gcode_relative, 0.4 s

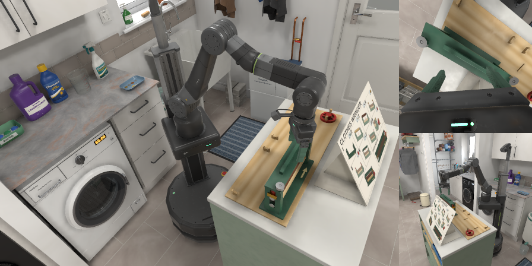R 586 267 239, 0 -8 -100, -94 33 -2, 96. Base. Camera 1128 -175 937, -74 15 -66, 33 93 -15

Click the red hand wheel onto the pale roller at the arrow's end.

G91 G1 X-49.4 Y68.4 Z-8.3 A-2.5 B1.1 C16.6 S96.1
